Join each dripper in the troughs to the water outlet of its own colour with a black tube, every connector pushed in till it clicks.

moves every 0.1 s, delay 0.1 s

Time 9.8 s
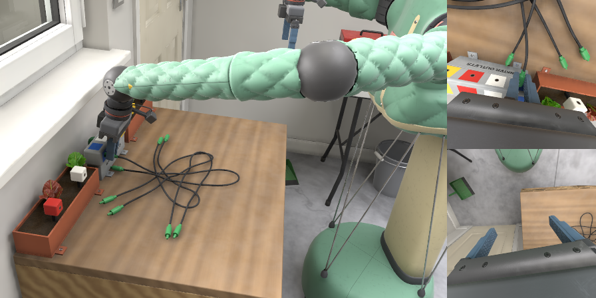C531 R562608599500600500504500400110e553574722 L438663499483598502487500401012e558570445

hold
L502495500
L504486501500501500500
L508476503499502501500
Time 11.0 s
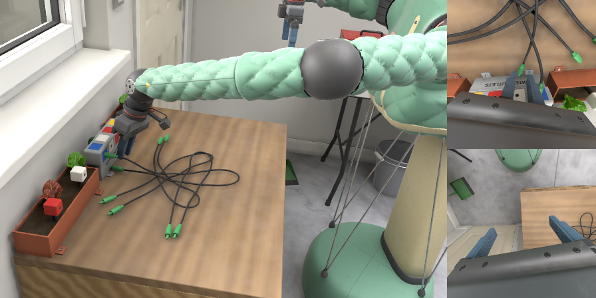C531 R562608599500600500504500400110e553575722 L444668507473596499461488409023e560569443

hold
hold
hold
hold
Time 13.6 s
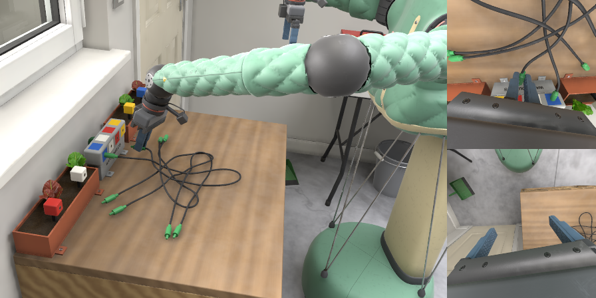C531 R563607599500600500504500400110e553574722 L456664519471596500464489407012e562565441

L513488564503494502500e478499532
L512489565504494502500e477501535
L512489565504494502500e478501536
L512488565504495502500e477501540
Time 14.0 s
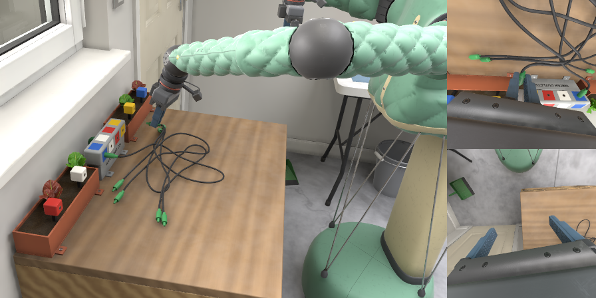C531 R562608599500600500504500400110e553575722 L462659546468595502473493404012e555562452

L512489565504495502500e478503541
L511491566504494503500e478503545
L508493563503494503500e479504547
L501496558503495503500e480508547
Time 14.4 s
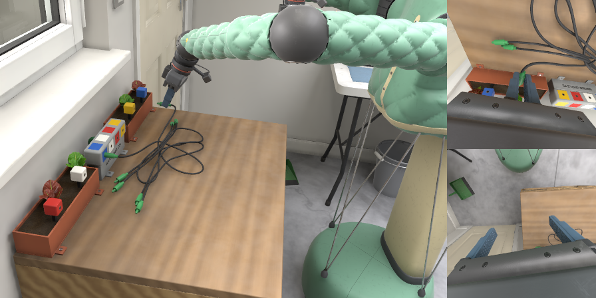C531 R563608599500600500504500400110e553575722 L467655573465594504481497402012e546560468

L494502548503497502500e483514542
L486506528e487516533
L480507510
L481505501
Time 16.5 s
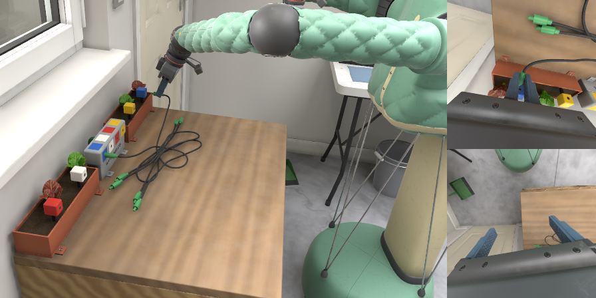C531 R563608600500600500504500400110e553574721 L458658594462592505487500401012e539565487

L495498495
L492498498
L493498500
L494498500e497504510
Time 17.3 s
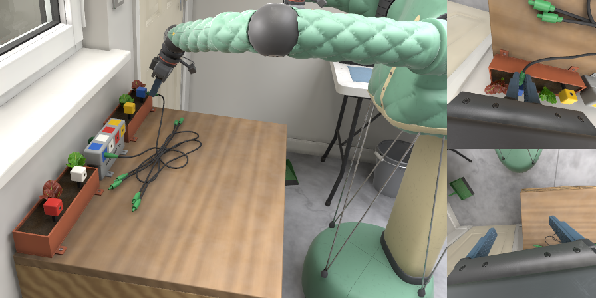C531 R563608599500600500504500400110e553575721 L453658593463593505487500401012e538566489

L488499500
L492499500
L497499499
L502499498
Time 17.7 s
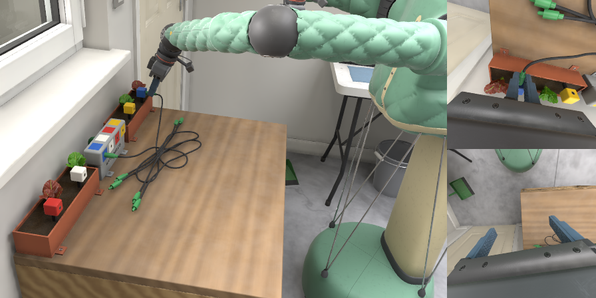C531 R563608599500600500504500400110e553575722 L452658594465593504487500401012e538567491

L503499498
hold
hold
L501499499500500500518
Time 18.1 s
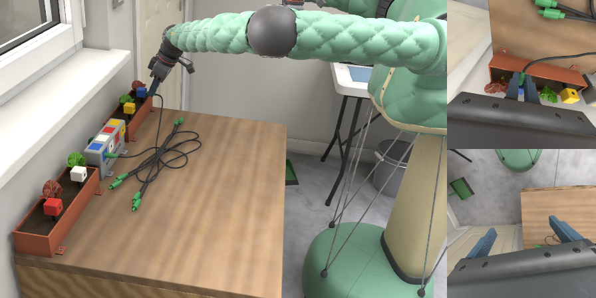C531 R562608600500600500504500400110e553575722 L452658594462592505487500401012e538567489

hold
L500498499
L502496499
L508487499e500497501
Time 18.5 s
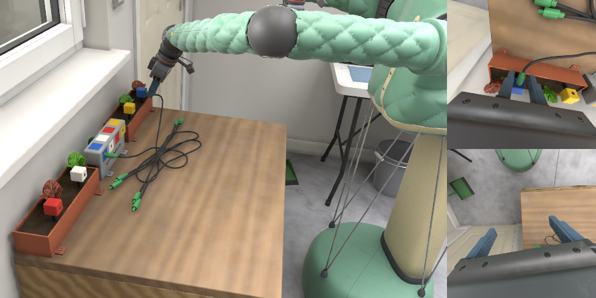C531 R563608600500600500504500400110e553575721 L451658593462593505487500401030e538567489

L514478497500502500500e502490496
L520474496500512499500
L525477495499523497500
L525484494499530496500
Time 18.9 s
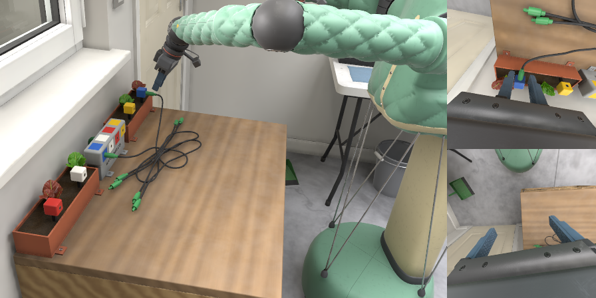C531 R563608600500600500504500400110e553575721 L458650592464593509475500403030e540562485

L525493494498534495500e505508482
L524504493497535495500
L522509493497535496500
L521514492497536496500
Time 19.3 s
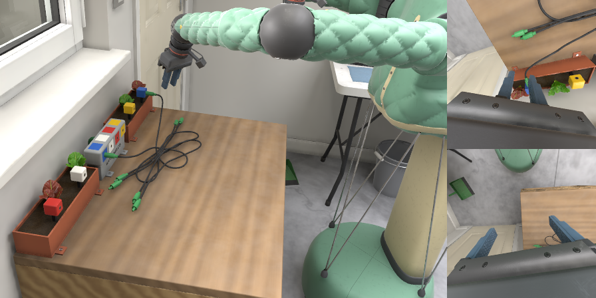C531 R563608599500600500504500400110e553575722 L468649590478595520432499427030e543562475

L518515492496535497500e499522497
L517518493496535498500e498520501
L514519493496535498500e496520506
L511521494495534499500e495522509
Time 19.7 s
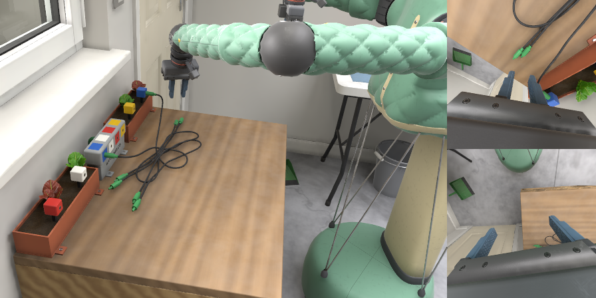C531 R563608599500600500504500400110e553575722 L475656587493597522405500470030e544569471

L509522495495533500500e494522512
L507523496497523500500e494520512
L505522497498512500500
L503513498499505500500
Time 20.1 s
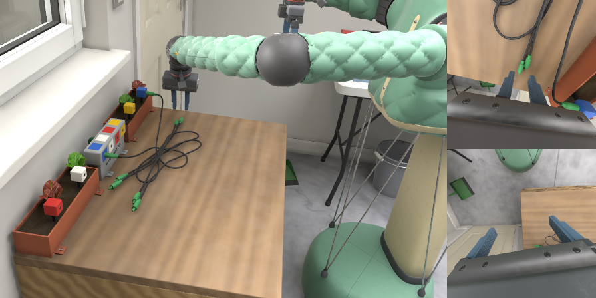C531 R562608600500600500504500400110e553574722 L478666585502598518400500510030e543576472

L502505499500502500500
hold
hold
L502505507500500500494
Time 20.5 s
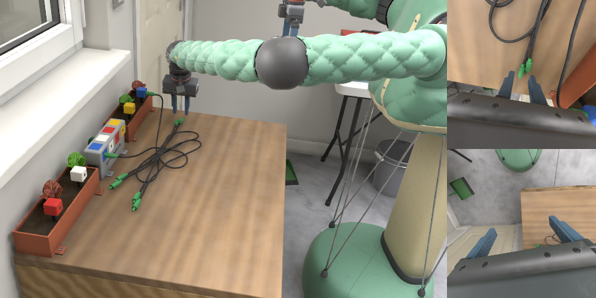C531 R563608599500600500504500400110e553574722 L478669585502598517401500513030e543578473

L503512514500500500488
L503516517
L502516515
L502514509e495512515
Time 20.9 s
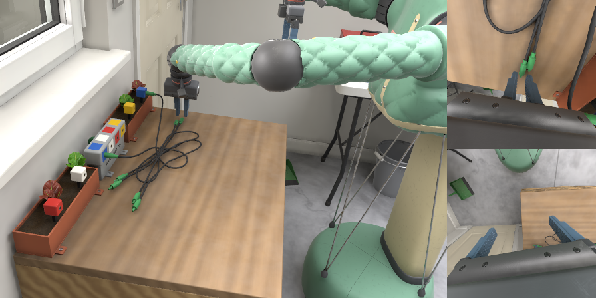C531 R563608600500600500504500400110e553574722 L479675591503599517401501513018e541581477

L501511501
L500505494
L500501489
L500499486
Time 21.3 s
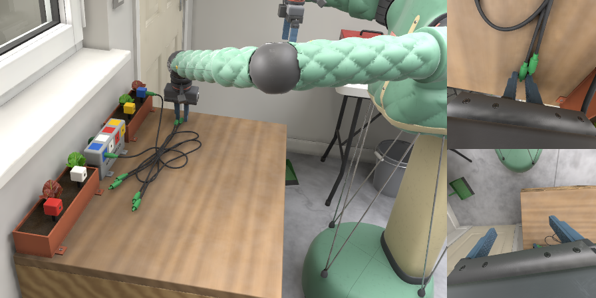C531 R563608599500600500504500400110e553574721 L479679591503599517401500513018e540584479

L500499487
L500498491
hold
hold
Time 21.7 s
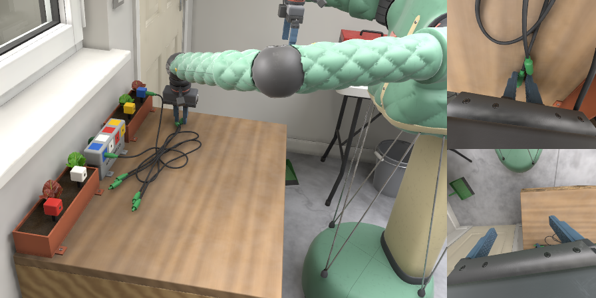C531 R563608599500600500504500400110e553575722 L478679587502598517401500513018e542584476

L501499500500499500482
hold
hold
L501498499
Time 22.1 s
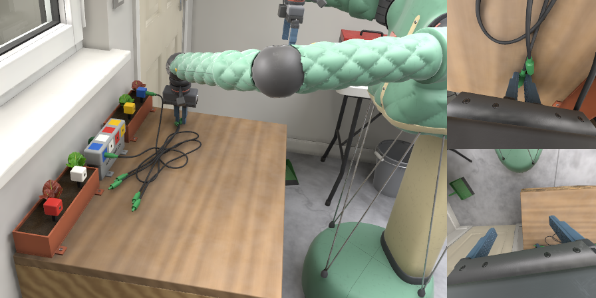C531 R563608600500600500504500400110e553575722 L478679587502598517401500512012e542584476

hold
hold
hold
L501486499
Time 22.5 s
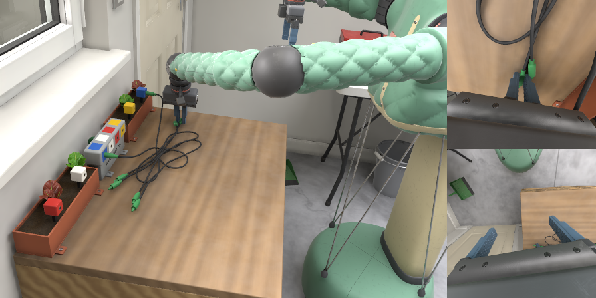C531 R563608599500600500504500400110e553575722 L478679587502598517401500512011e542584476

L500473498500497500500e500489500
L498466494500485500500e501483496
L496467490500473500500e502481495
L494470485500466500500
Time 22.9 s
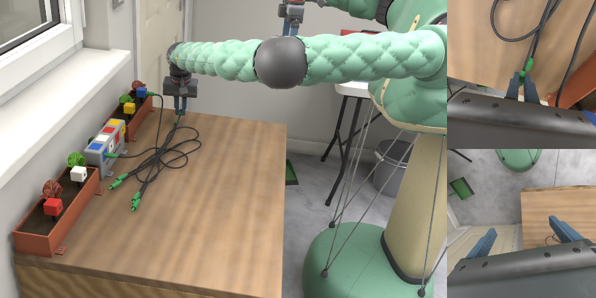C531 R563608600500600500504500400110e553574722 L478669586500598517400500497011e542578474

L492474481500464500500
L491480478500464500500
L490483475499464500500e505487492
L489485473499464500500e504488494
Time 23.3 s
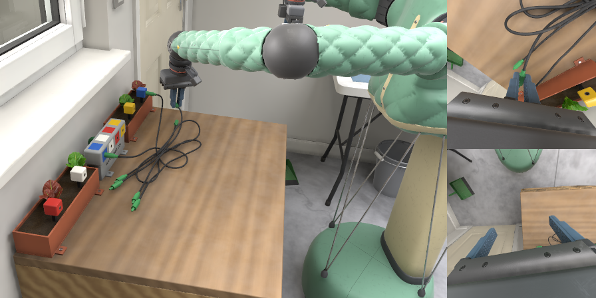C531 R563608599500600500504500400110e553574722 L474659578491598515415500447011e545570468

L488487473500464500500e503492495
L487491472500464500500e502494497
L485493473500464501500e500495501
L483498479500468501500e497501506
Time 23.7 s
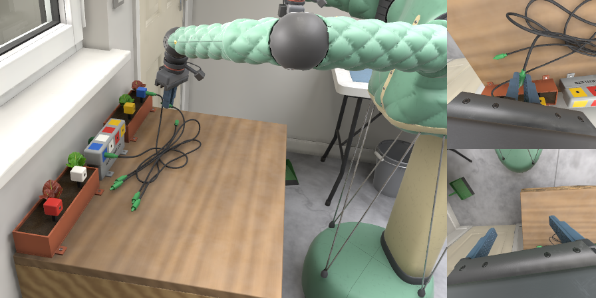C531 R563608599500600500504500400110e553574722 L468655566485599508454500411011e548563464

L480503486500473500500e493506513
L479507494500483500500
L479506501499493500500
L483504502
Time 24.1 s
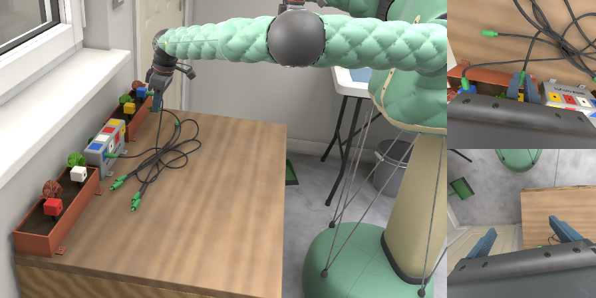C531 R563608599500600500504500400110e553574722 L460656561483599503485500401011e547563466

L487500502
L494499500
hold
hold
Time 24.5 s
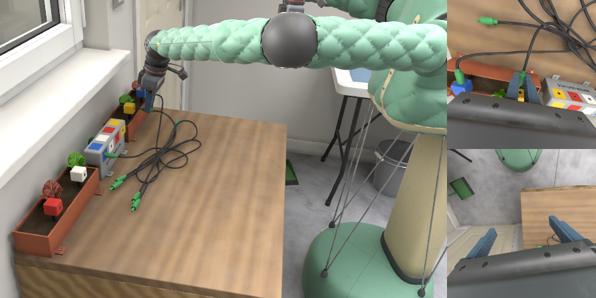C531 R563608599500600500504500400110e553574722 L454658562483599502486499401011e545565470

hold
L500498496
L498498494
L494498495
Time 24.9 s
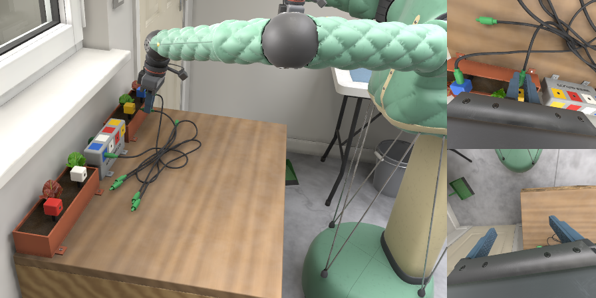C531 R563608599500600500504500400110e553574722 L454658561483599502486499401011e545565470

L492499498
L492499500
L494499501e495506512
L494498501501500501500
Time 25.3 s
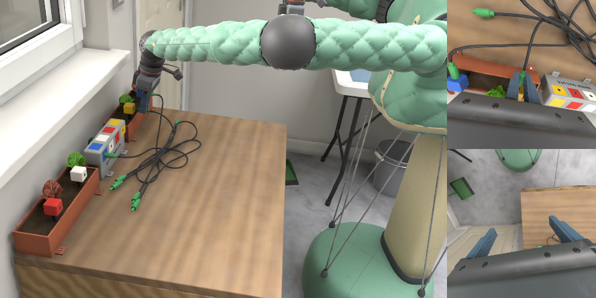C531 R563608599500600500504500400110e553574722 L450658561483599502486499401011e544567471

L492498501
L489498501
L487498501
L488498500
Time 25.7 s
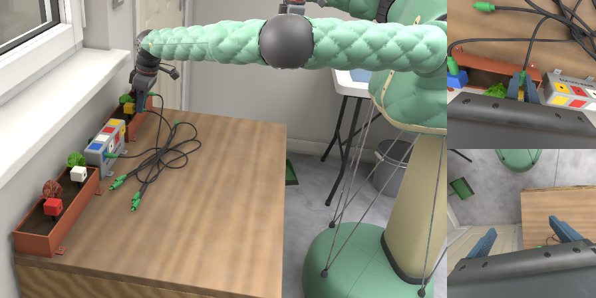C531 R563607599500600500504500400110e553575722 L448658561484599502486500401011e543567474

L492498500
L498499499500500503500
L503499498
L504498498
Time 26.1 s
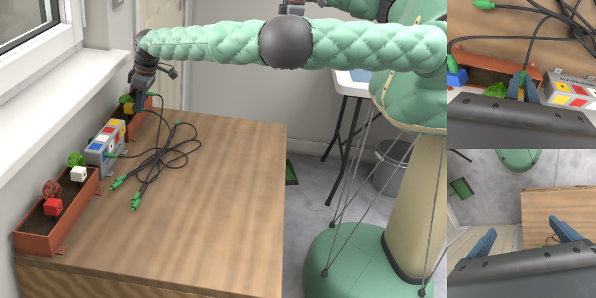C531 R563608599500600500504500400110e553575722 L447658561484599502486500401011e543568475

hold
L504498499
hold
L503498499500500500518
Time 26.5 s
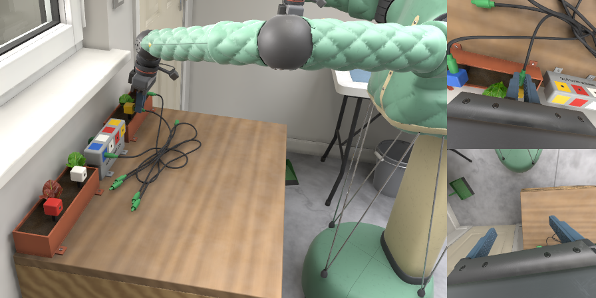C531 R562608600500600500504500400110e553575722 L447658561482598502486500401011e543567473

hold
L502498499
L500498499
L501497499
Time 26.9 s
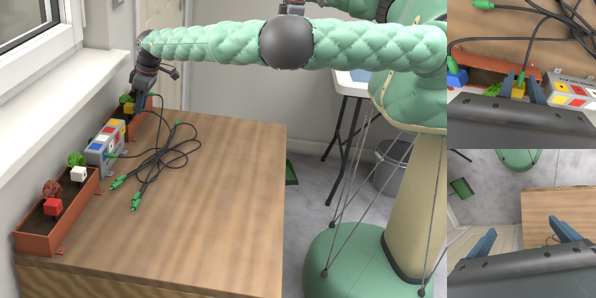C531 R563608599500600500504500400110e553574722 L447658561483598502486500401029e543567473

L508487496e500497500
L514476489500499500500e505488491
L517470472501492498500e511487479
L516473455502485496500e515492471
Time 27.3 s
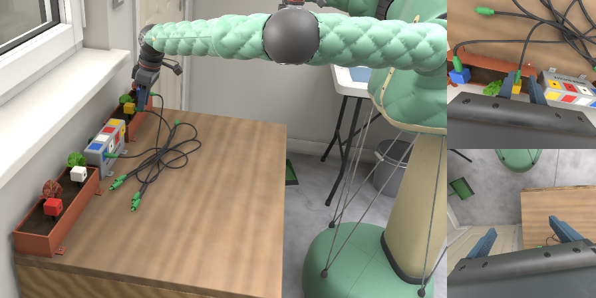C531 R562608599500600500504500400110e553574722 L451652558483598502488500401029e545563470

L508482443504478495500e515499470
L501494440504474495500e513507474
L496502439505472495500e512512476
L494504439505472495500e512513478
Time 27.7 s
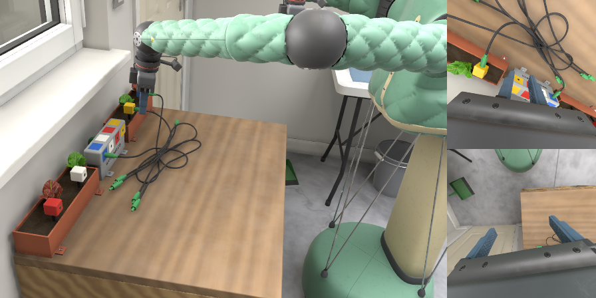C531 R563608599500600500504500400110e553575722 L453646537488599502517504402029e553559455

L494503439506471496500e511515479
L495502441506472497500e512513480
L494504440506472498500e511514482
L493510444507473498500e509519485
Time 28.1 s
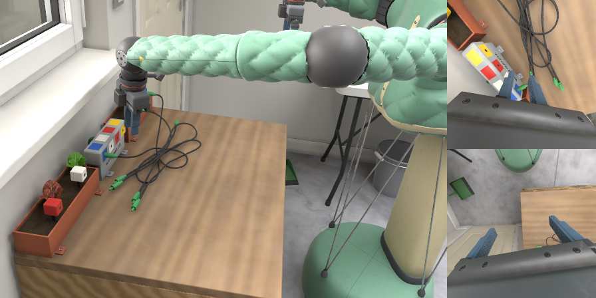C531 R563608599500600500504500400110e553574722 L450648508493599508560511421029e561563442

L492526452506475499500e504526491
L491539466505479500500e497528500
L493541483503487500500
L496532497
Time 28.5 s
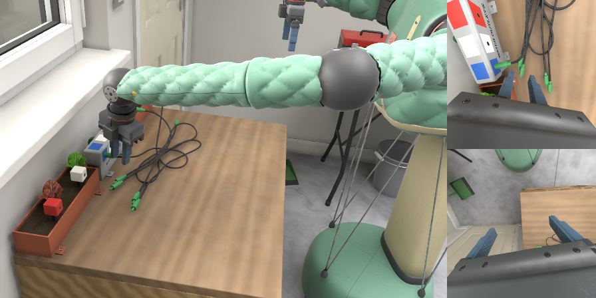C531 R563608599500600500504500400110e553575722 L446661489491599514584515447029e565570436

L499517503
hold
hold
hold
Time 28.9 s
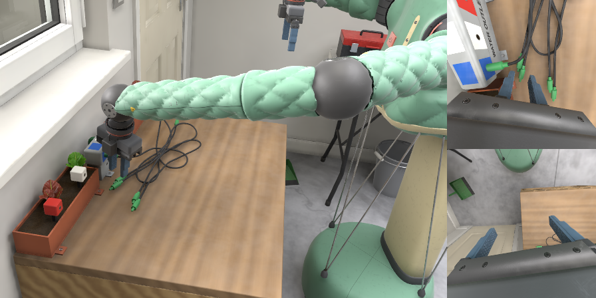C531 R563608599500600500504500400110e553575722 L445668489490599514584516448029e564575437

hold
hold
L501498502
L501498503500499500500
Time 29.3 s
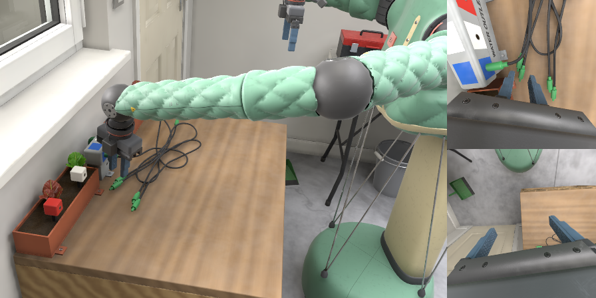C531 R563608599500600500504500400110e553575722 L445668489490599514584516448029e564575437

L501498503
hold
hold
L500507502
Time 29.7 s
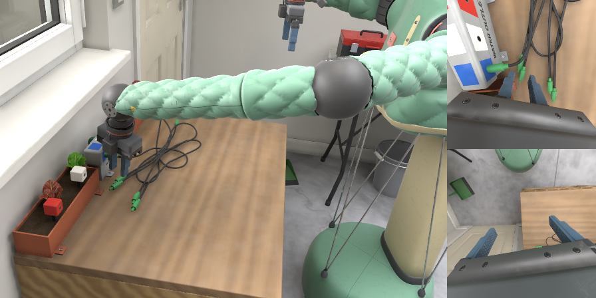C531 R563608599500600500504500400110e553575722 L445668490490599514585516449029e564575437

L499516504501500499500
L498521505e488516516
L498518504
L500512503
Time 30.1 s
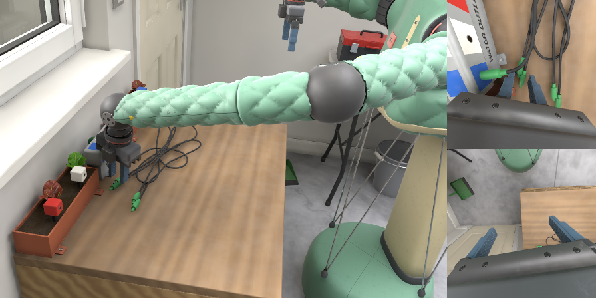C531 R562608599500600500504500400110e553575722 L444676491491598515585515449029e562579439

L501506502500500500492
L501501502
L501499501
hold
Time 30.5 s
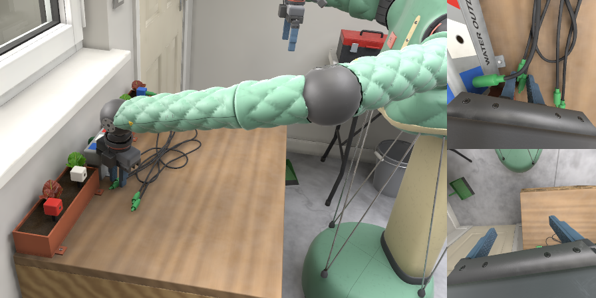C531 R563608599500600500504500400110e553575722 L444679492491598515585515449023e561581440

L502499500
L505498495500495500500
L508498490500490500500
L511497485500486500500
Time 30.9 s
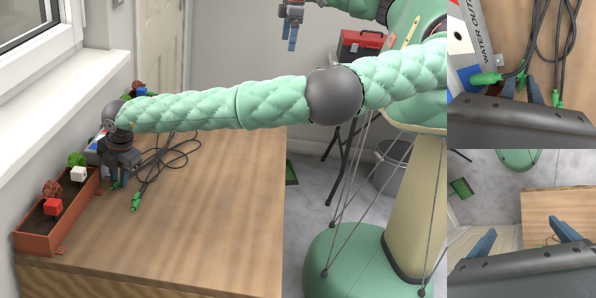C531 R562608599500600500504500400110e553575722 L445679490491598515587515453023e562581439

L512497483500484500500
L511498483500486500500
L509499488500488500507e501500498
L506499494499493500500
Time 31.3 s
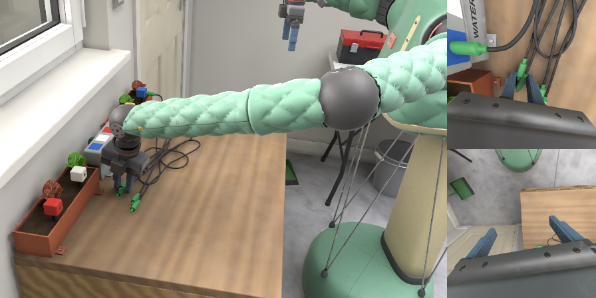C531 R563608599500600500504500400110e553575722 L449679484488598513595516473022e567579433

hold
L501498501
L500498500499500500500
L500498495492499498500
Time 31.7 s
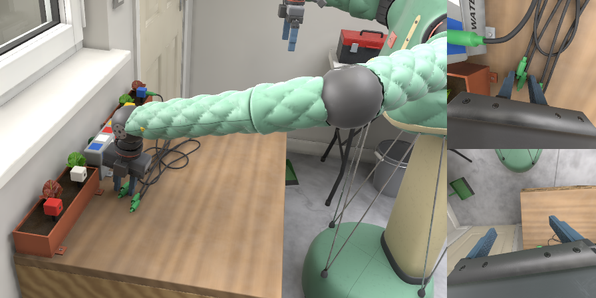C531 R563608599500600500504500400110e553575722 L450679482487598512596515476029e568577432

L499498489484499495500
L497498488481499494500
L497499488482499494500e474496534
L499498492488499497500
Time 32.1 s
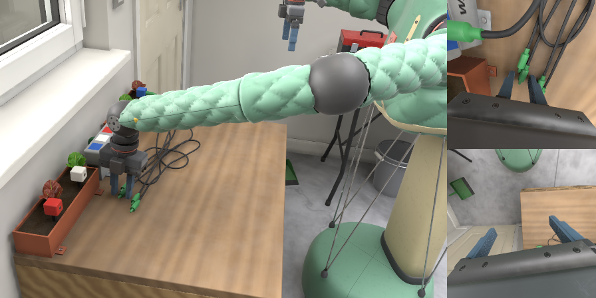C531 R563608599500600500504500400110e553574722 L449679478493600494597506476029e563574438

L501497497495500499500
hold
hold
hold
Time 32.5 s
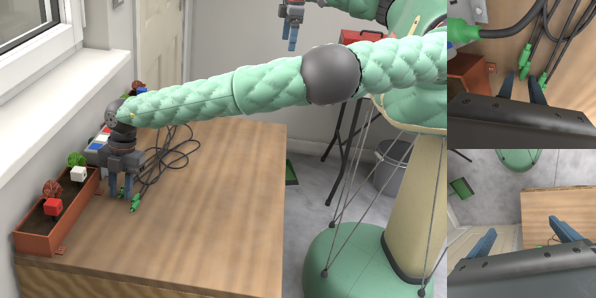C531 R563608599500600500504500400110e553575722 L448679476496598483597500476029e560572443

hold
L502499503500506500488
L503499505500512500500
L503499505500509500500
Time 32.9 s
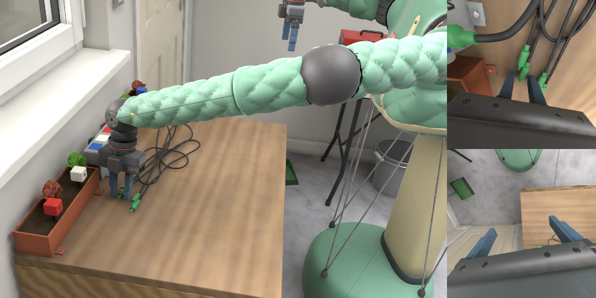C531 R563608599500600500504500400110e553575722 L449679477495598483595500470018e560572443

L503498506
L504498509
L505498512
L504498509
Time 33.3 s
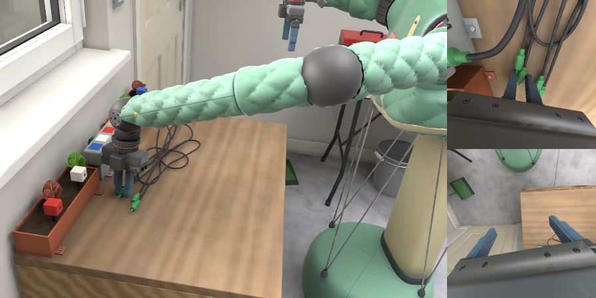C531 R563608599500600500504500400110e553575722 L450679480494599484594500465017e560572442

hold
hold
L501498500500500500483
hold
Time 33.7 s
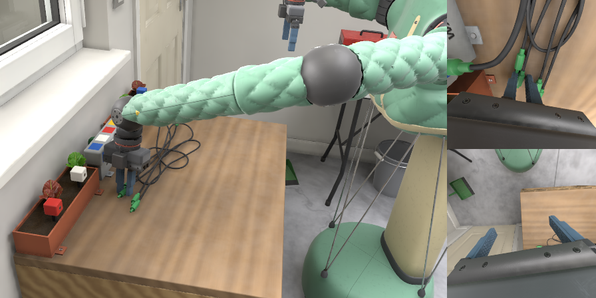C531 R563608599500600500504500400110e553575722 L450679481494599484594500465017e560572442

hold
hold
hold
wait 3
L501497500
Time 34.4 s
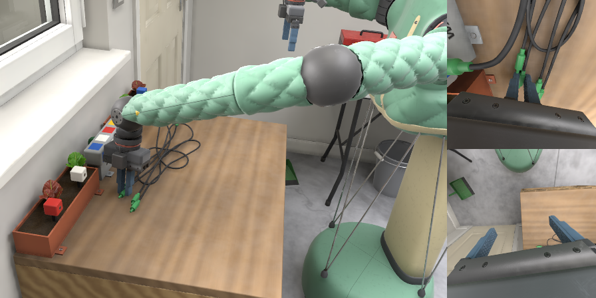C531 R563608599500600500504500400110e553575722 L450679481494599484594500465012e560572442

hold
hold
hold
hold
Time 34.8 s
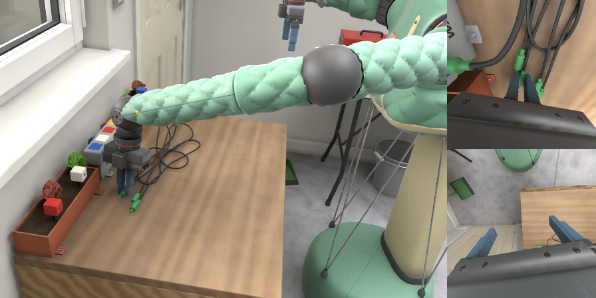C531 R563608599500600500504500400110e553575722 L450679481494599484594500465012e560572442

L503485501500501501500e497497504
L504471502500504501500e500489501
L506460506500516500500e504485497
L508460510500528499500e506489494
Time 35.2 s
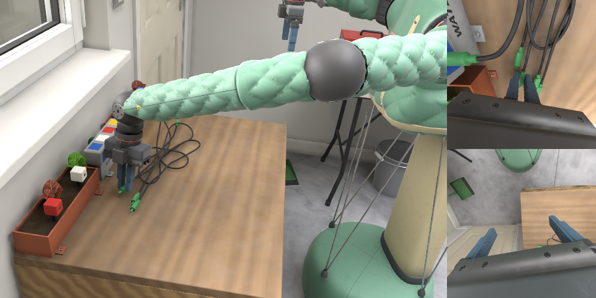C531 R562608599500600500504500400110e553574722 L451674481493598484593501463012e562568441

L508461517500535500500e505489495
L508467524500537500500e503491498
L509475532500538500500e499496502
L509483538500537499500e496501505
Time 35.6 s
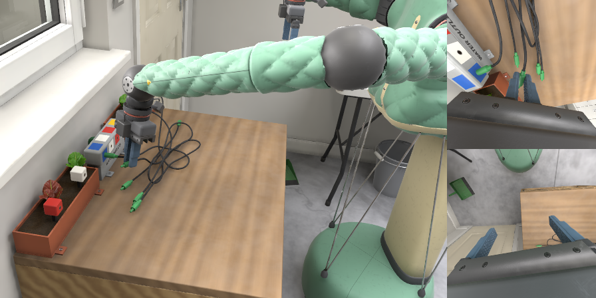C531 R563608599500600500504500400110e553575722 L453660487487598488570500429012e566560436

L509492541500536499500e492504509
L506497542500537500500e488509512
L498508533500534500500e485516515
L490517523500529500500e482522518
